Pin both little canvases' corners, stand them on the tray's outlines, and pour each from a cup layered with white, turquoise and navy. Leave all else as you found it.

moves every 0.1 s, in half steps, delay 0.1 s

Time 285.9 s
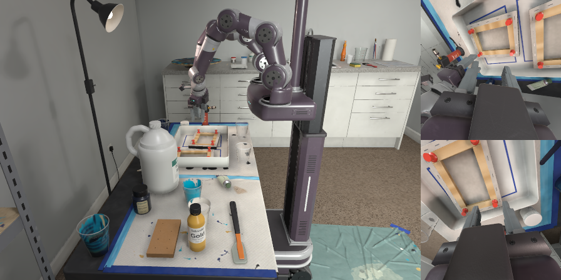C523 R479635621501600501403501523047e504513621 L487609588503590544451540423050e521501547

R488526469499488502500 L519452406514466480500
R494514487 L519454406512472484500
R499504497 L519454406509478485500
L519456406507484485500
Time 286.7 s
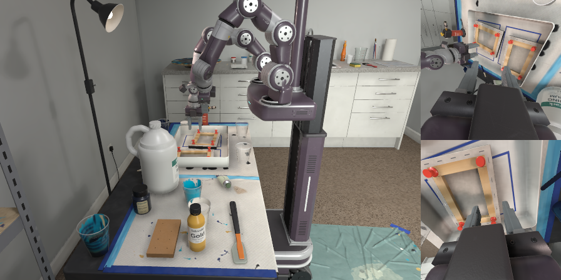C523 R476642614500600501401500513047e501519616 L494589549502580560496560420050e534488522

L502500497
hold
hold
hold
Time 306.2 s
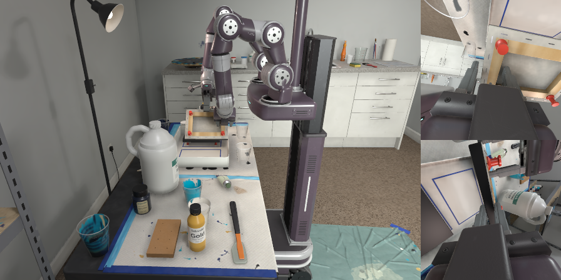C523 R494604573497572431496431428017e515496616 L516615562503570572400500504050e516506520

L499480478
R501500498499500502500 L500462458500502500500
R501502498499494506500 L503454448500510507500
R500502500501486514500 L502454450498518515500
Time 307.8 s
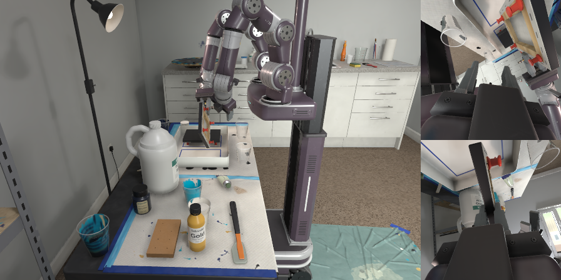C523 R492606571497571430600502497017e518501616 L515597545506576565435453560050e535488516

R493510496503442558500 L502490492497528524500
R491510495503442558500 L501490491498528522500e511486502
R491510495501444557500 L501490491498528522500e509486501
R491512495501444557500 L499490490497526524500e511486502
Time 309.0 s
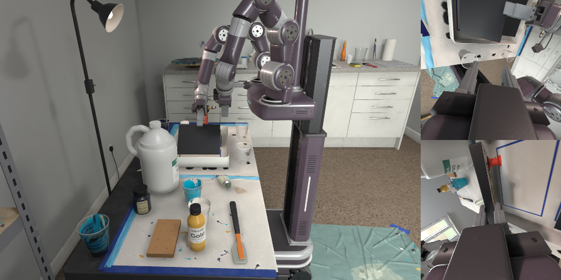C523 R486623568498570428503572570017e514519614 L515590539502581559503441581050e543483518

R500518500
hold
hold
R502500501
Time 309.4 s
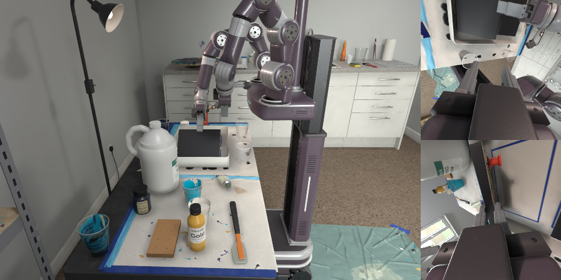C523 R485628568497570429503571570017e512523614 L515590539502581559504441581050e543483518

hold
hold
hold
R499500502
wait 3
R502512492
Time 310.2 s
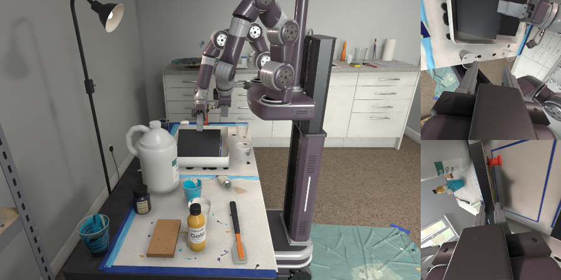C523 R485628568497570429503571570017e512523614 L515590539502581559503441581050e543483518

R502522485497500501500
R501524487
R502522492
R502514497
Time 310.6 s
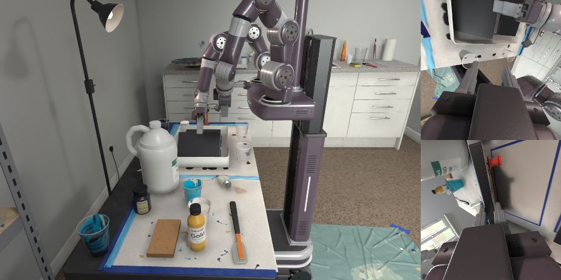C523 R485631566497569428503572569017e511527612 L515590539502581559503441581050e543483518

R502508501500500500540
R502506501502500501540
R502504501502500501540
R502502501502500501514
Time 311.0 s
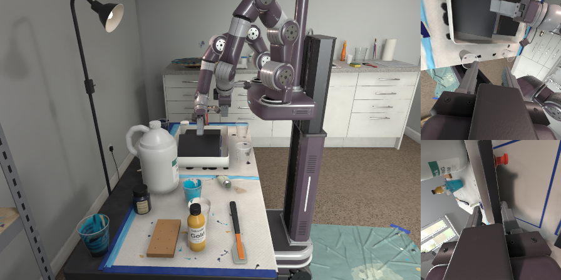C523 R485633565497569427503573569057e511529612 L515590539502581559503441581050e543483518

hold
hold
R501502503
R502510513496500500500
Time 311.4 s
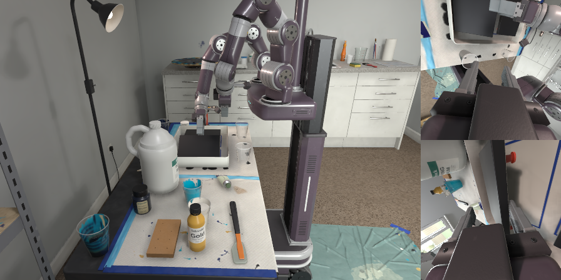C523 R485633565497569428503572569070e511528612 L515590539502581559503441581050e543483518

R502522524493500500500
R500534531
R500542528497502501500
R501546522500502500500
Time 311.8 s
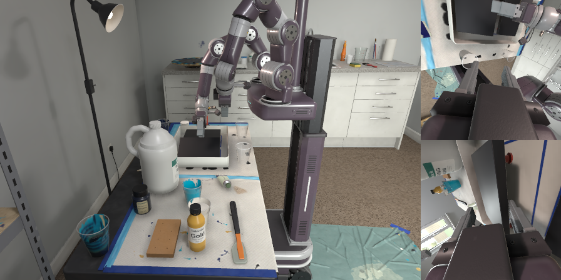C523 R486640571497566425503575566070e508536617 L515590539502581559503441581050e543483518

R501542517504500500500
R502536513507500500500
R501528510510500499500
R500520507512500500500
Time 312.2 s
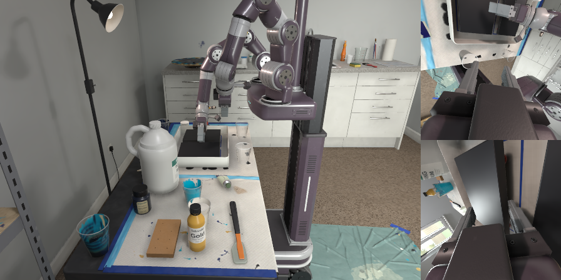C523 R486647574497569427503573569070e507541618 L515590539502581559503441581050e543483518

R501512505512500500500
R503502507507500500500
R501492510504500500500
R500478519
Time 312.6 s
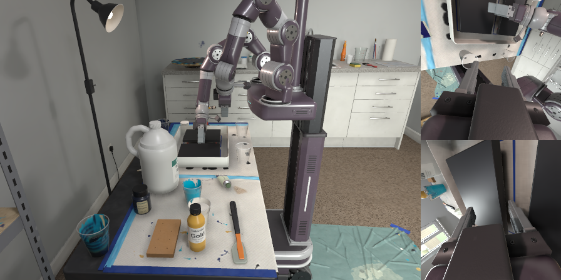C523 R486648576497574432503568574070e507539617 L515590539502581559503441581050e543483518

R503466525
R502452527
R502440527
R502430527
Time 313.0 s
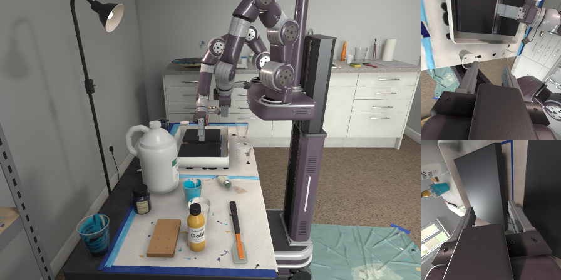C523 R486637582497574433503567574070e510529621 L515590539502581559503441581050e543483518

R502428524
R503446518
R501466510
R500484504
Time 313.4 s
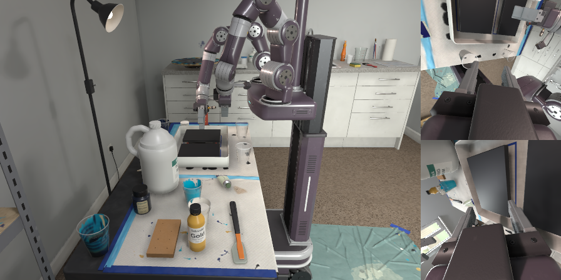C523 R486626586497574433503567574070e513519624 L515590539502581559503441581050e543483518

hold
R500502500500500500500
hold
B499500501
B492498505
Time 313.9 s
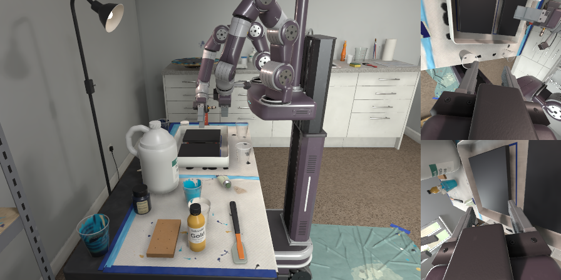C523 R486624586497574433503567574070e514518624 L515590539502581559503441581050e543483518

B479495514
B464491524
B453488531
B447486535
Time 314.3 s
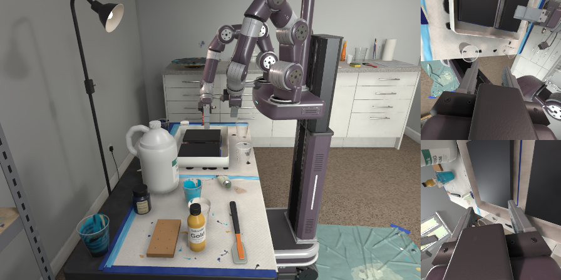C523 R497624583501574433499567574070e521518624 L528591538500581559499441581050e554483519

B447486536
B451487534
R498502499 B459489528
B471492520
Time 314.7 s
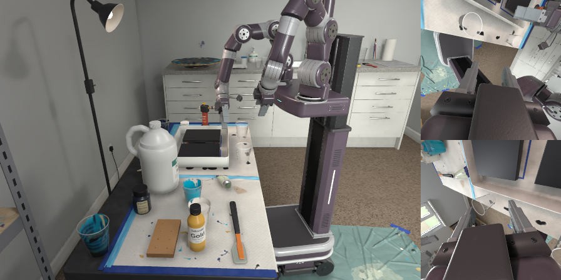C523 R520624580508574433491567574070e539518623 L555590539493581559491441580050e583483522

B486496510
hold
hold
hold
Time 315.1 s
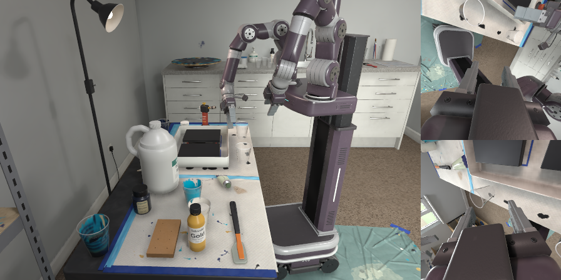C523 R525624580510574433489567573070e545517623 L562590539491581558488441580050e593483524

hold
hold
hold
hold
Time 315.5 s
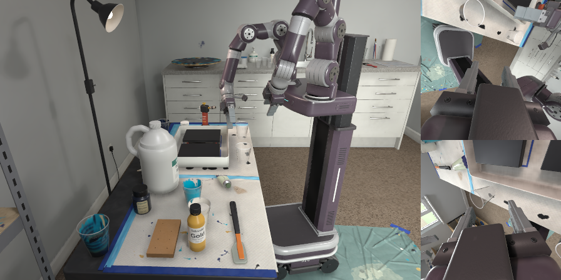C523 R525624580510574433489567573070e545517623 L562590539491581558488441580050e593483524

R496498514507500504516 L491502488493496500536
R493492531516502508500 L479504473485490498500
R489486554528504512500 L463506452474482496500
R483482574538504514500 L450506432465478493500
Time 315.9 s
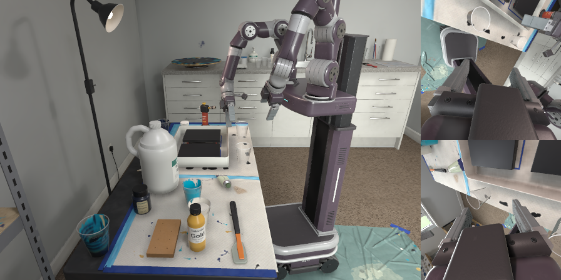C523 R524623585506580440488560579086e547515624 L558591535490585551483448584086e593482525

R481480586545502511500 L443506421458480489500
R479478590549502508500 L438506416456482488500
R480476591551502505500 L436504412456482488500
R481474594548502501500 L435504410454482491500
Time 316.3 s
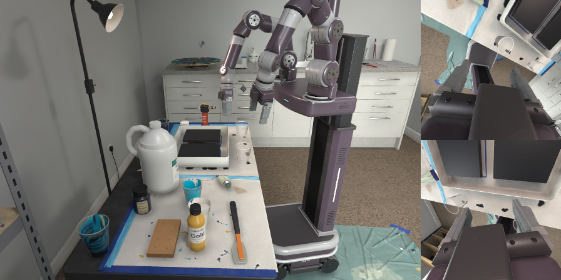C523 R519617604498595470485530594086e551502625 L545592517492597521467477592086e589481525

R470474596542508504500 L432502412459484506500
R459476599534514513500 L431500417467486524500
R450482591521520527500 L438498425471488536500e495502490
R443486583509524536500 L441496432474490543500e497504489
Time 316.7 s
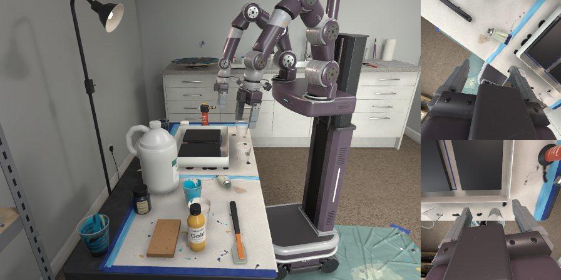C523 R511611624489599497492502600086e550494628 L530592498483598493457499590086e582484523

R438488579503524542500 L443496435476490544500e495508485
R437488581504522544500 L444496434476490544500e492516486
R435486585505520545500e492508537 L444494434475492546500e490522482
R435484589506520544500 L445492432473494545500
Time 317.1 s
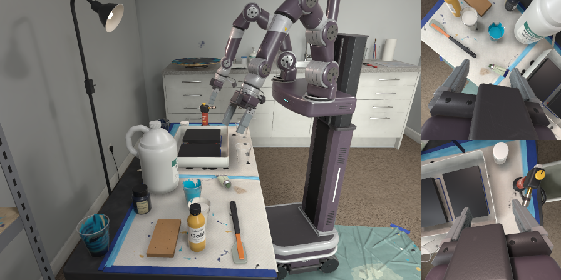C523 R497609641459591503509500600086e552494635 L517591484454585474450500587086e580486520

R436484587508520545500 L447492433473494545500
R437484586510518546500 L449492434474494543500
R439482585512518547500 L453492439474494540500
R439480585513516545500 L460498446478494533500
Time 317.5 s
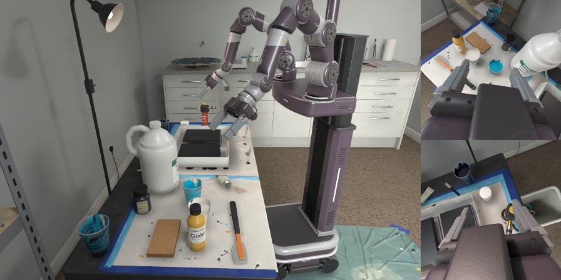C523 R481604661430569517524500597086e547500645 L504589468430557456446500584086e573496512

R443482580514514543500 L476528455
R456486574512514538500 L490562459500496500500
R501496568509516524500 L498584457505496491500
R549510567504520509500 L499594455507496488500
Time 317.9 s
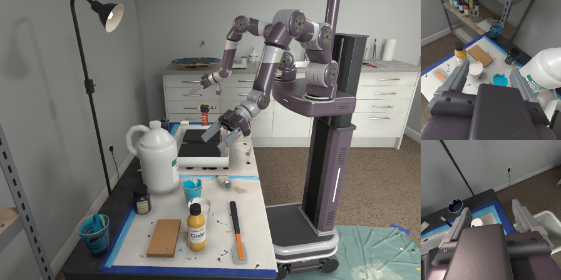C523 R473601678417548530534500594086e543508652 L499600458429553453444500583086e566508504

R575516569502522501500 L500596453508496486500
R582518573502524501500 L501594456508496486500
R584520574500526500500 L500592458508496486500
R583518576500526500500 L499588460507498488500
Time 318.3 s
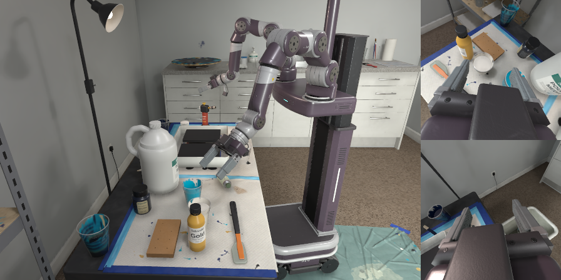C523 R490604693423547544550500587086e547510660 L498620449436562455442500581086e560523495

R584518574500524500500 L501568468506498490500
R580518569500522500500 L502544480504498493500
R563516554501518498500 L504522493
R541512536501514498500 L504508498
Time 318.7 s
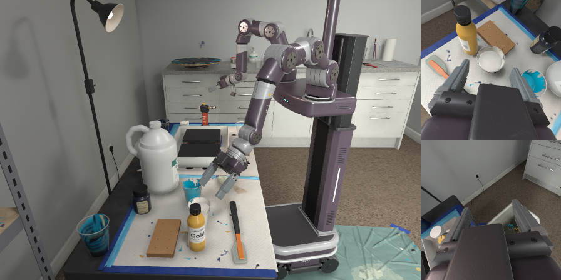C523 R504607706430547554562501579086e552512668 L498630444440567456441500581086e559531491

R522506518
hold
hold
hold
hold
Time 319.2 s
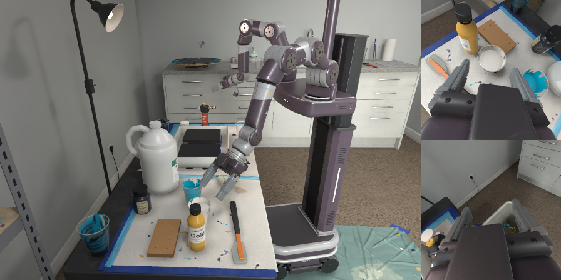C523 R508608710433547558565500576086e554513670 L498631444440567456441500581086e559532491

L497518498
L490538494500502500500
L481560489502504501500
L476574486502506501500
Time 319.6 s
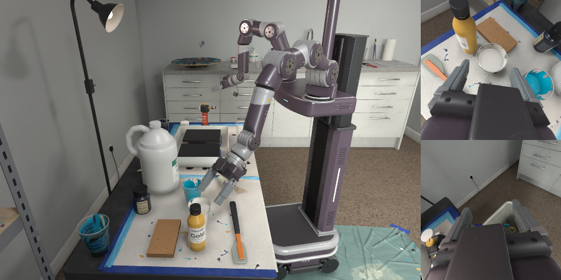C523 R508608710433547558565500576086e554513670 L496636443439567457442500582086e558536490

L476572486
L476560486500502500497
L478546487500502500496
L482532487
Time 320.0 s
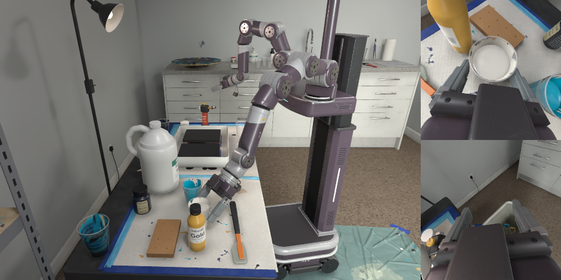C523 R508608710433547558565500576086e554512670 L490652439438567459445500583082e555556488

L491518492499500502497
hold
L500500500500500500497
hold
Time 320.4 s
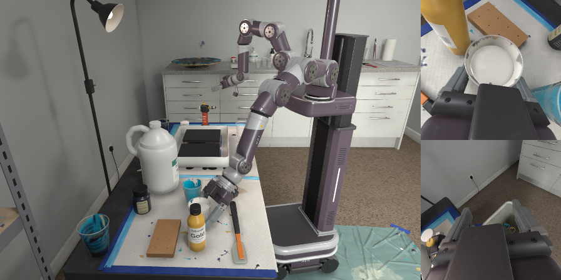C523 R508608710433547558565500576086e554513670 L489654438438567459445499583076e555559488

L500500500500500500497
hold
L503502499500500500497
hold
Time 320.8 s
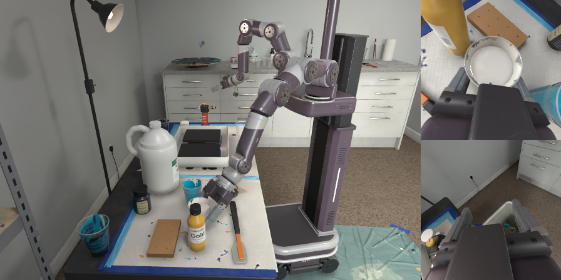C523 R508608710433547558565500576086e554513670 L488654438438567459445499583070e555559488

L502502501500500500497
L500500500
L500500500500500500497
hold
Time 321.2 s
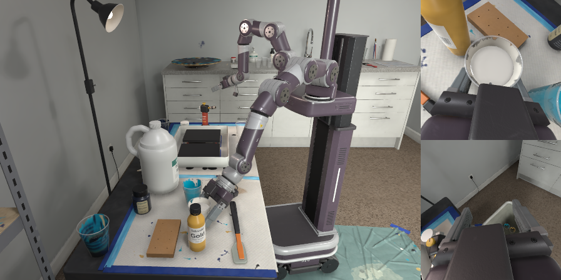C523 R508608710433547558565500576086e554513670 L488654438438567459445500583064e555559488

L502502501499500502497
hold
hold
L502498501
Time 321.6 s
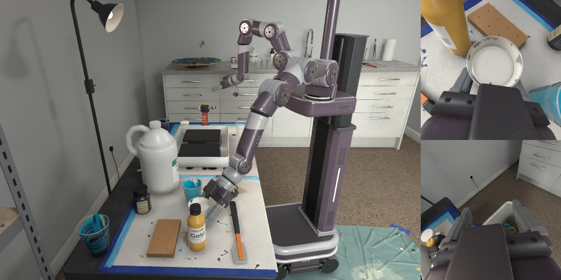C523 R508608710433547558565500576086e554513670 L488654438438567459445500583063e555559488

L500482500499500502500
L502460501496502507497
L516440519493508508508
L534430541491518506500
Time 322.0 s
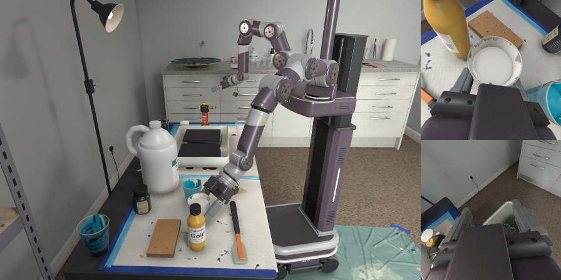C523 R508608710433547558565500576086e554513670 L489648439435564459446500584062e555555488

L551446563493528503508
L561472581494536499500
L562484591495538497500
L556486597495540497500
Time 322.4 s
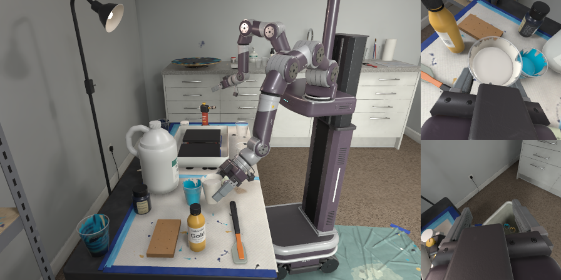C523 R508608710433547558565500576086e554513670 L500637454427562470466504594062e560539488

L550486603495542497500
L546486605495540497500
L544484606495540497500
L543484607494542499500
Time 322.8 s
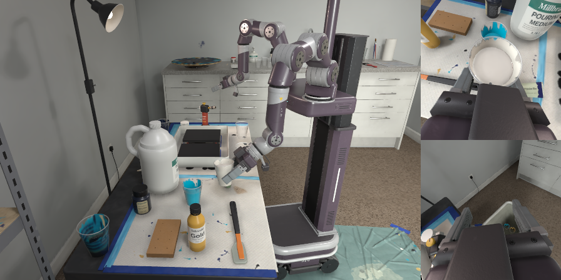C523 R508608710433547558565500576086e554513670 L511634476423563490494509599061e565530490

L542486609494542499500
L541486611494540499500
L539484610494540499500
L539484610496542500500
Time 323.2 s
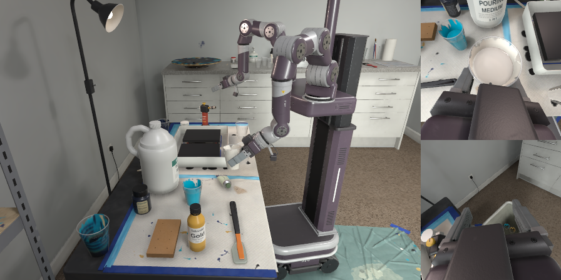C523 R508608710433547558565500576086e554513670 L521629503424564512528515595061e566523496

L542486609495542501500
L542484609495540501500
L542484609495540501500
L540486604495540501500
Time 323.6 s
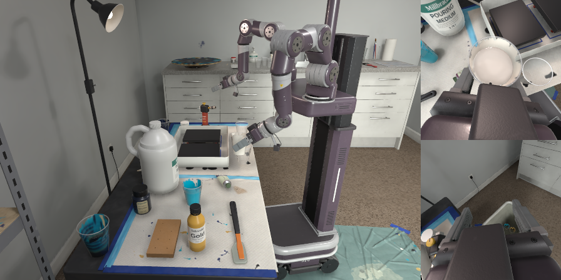C523 R508608710433547558565500576086e554513670 L529626524430565529551519584061e566520502

L531490580496530502500
L522492553499520502500
L512498526
L505500508500504500500
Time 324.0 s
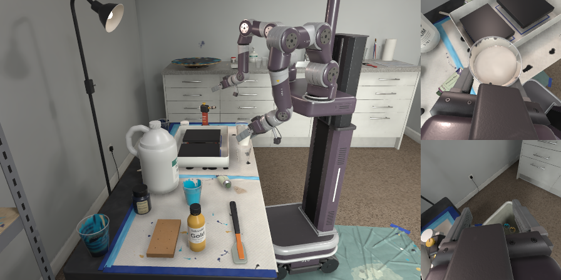C523 R508608710433547558565500576086e554513670 L535623539436565540566521572061e564517510

hold
hold
hold
hold
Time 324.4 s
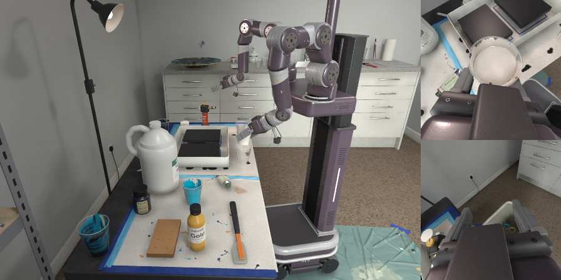C523 R508608710433547558565500576086e554513670 L535623539436565541567521571061e564517510

L503502499
L502504497
L501508494496502500500
L498512492486510501500
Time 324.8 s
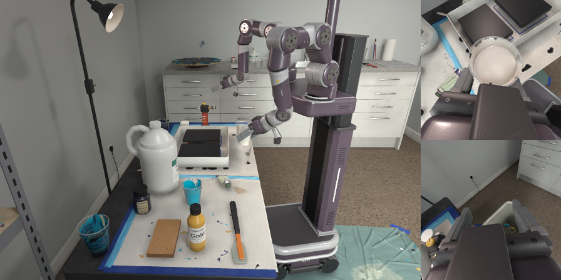C523 R508608710433547558565500576086e554513670 L535624539436566541567522571061e564518510

L493516489476520502500
L489518491471524501500
L490520494472526504500
L488514497473528507500
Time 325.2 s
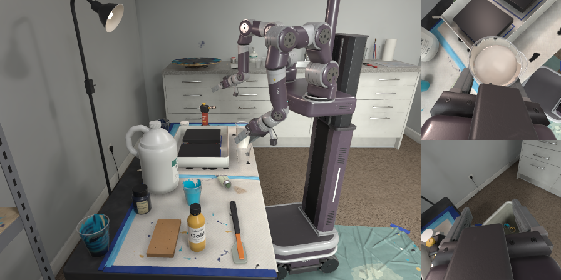C523 R508608710433547558565500576086e554513670 L533627537441572537577534554061e563517512

L487508499473528507500
L484502500473528507500
L485498502473530510500
L485498505476532513500
